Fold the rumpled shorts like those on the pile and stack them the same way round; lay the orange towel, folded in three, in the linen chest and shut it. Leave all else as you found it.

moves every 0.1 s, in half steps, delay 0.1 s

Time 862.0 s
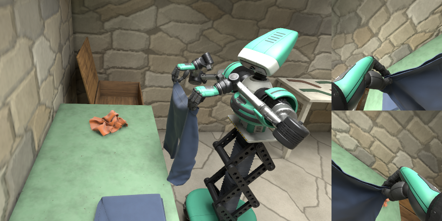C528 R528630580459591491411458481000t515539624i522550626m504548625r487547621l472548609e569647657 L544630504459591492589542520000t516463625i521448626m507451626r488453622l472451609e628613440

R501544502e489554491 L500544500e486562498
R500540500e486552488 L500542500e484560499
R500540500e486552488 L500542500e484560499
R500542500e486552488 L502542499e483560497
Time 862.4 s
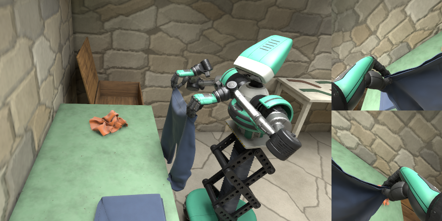C528 R528641580459591492411458481000t515539624i522550626m504548625r487547621l472548609e566661655 L544641504459591492589542520000t516463625i521448626m507451626r488453622l472451609e624629439

R500542500e486554488 L503542500e482564498
R503540500e485554486 L503540500e480564499
R503534500e481550484 L501532502e466574504
R503522500e476542480 L500520503e440604515
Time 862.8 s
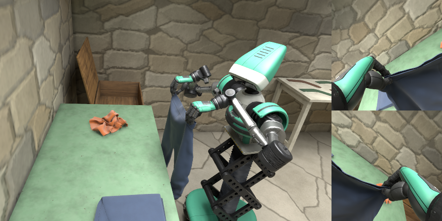C528 R528649580459591491411458481000t515539624i522550626m504548625r487547621l472548609e564671653 L544649504459591492589542520000t516463625i521448626m507451626r488453622l472451609e621640439

R503510500e483526483 L500510500e427622529
Re493510490 L500502497500498500500e449592531
L502498496e480538517
R504500502
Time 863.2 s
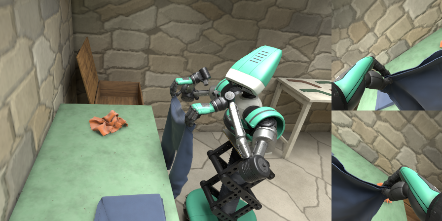C528 R528651580459591491411458481000t515539624i522550626m504548625r487547621l472548609e560677649 L544651504459591492589542520000t516463625i521448626m507451626r488453622l472451609e609661444

L503500500500500500500
hold
hold
hold
